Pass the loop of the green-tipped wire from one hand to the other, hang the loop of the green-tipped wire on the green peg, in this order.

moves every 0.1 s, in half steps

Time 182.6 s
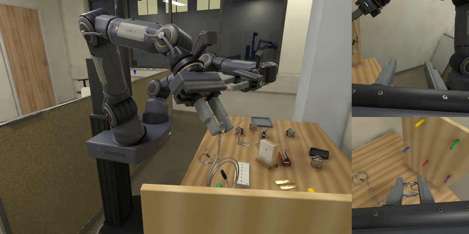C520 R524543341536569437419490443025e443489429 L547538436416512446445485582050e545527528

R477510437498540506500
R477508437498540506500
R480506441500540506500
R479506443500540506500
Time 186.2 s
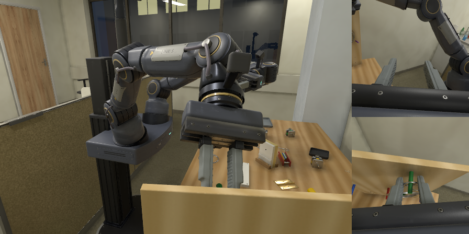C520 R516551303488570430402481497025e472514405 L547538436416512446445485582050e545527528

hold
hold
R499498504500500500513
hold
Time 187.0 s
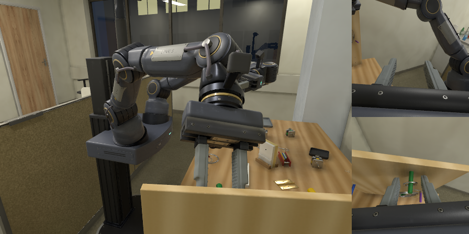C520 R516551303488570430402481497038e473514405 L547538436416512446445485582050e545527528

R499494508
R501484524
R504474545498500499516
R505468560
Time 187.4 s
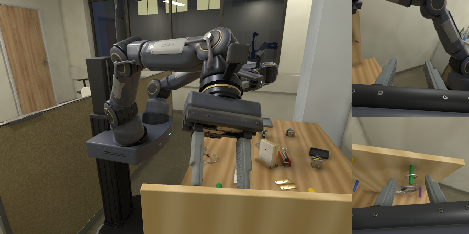C520 R517548309489570429402481497054e471510408 L547538436416512446445485582050e545527528

R506468567500500500518
R507468571
R507472569
R506476562
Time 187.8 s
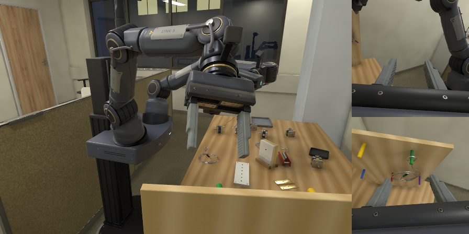C520 R518542323489570429402481497070e466501416 L547538436416512446445485582050e545527528

R504484545
R501492524
hold
hold
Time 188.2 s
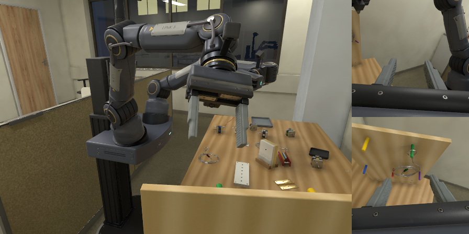C520 R519541327488570430402481497070e465499418 L547538436416512446445485582050e545527528

hold
hold
hold
hold
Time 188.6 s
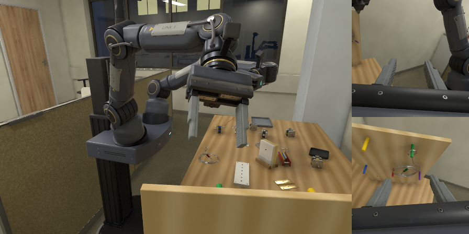C520 R519541327488570430402481497070e465499418 L547538436416512446445485582050e545527528

hold
hold
hold
hold
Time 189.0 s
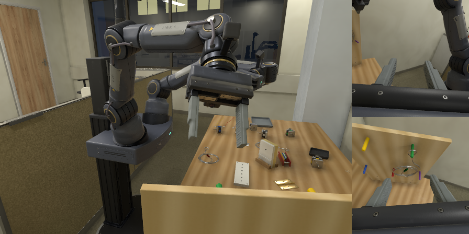C520 R519541327488570430402481497070e465499418 L547538436416512446445485582050e545527528

hold
hold
hold
hold
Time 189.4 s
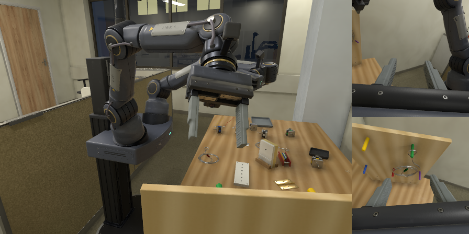C520 R519541327488570430402481497070e465499418 L547538436416512446445485582050e545527528

done
